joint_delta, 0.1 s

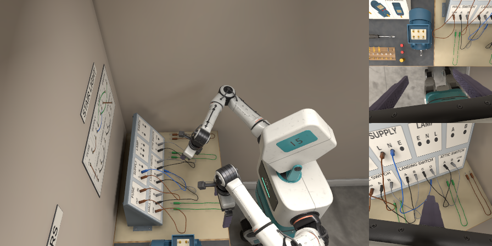R joints 112 63 -103 122 78 -93 95, 459 -328 1037, 32 -25 -91, -61 -79 0, 0. L joints 138 23 -100 93 -45 98 -111, 365 74 1229, 0 0 -100, 0 -100 0, 128. Torso joints 388. Base. Camera 580 608 2427, -9 -64 -76, -99 17 -2

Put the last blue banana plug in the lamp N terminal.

R438500453595362494649500 L500500500500499500499500 B500500500
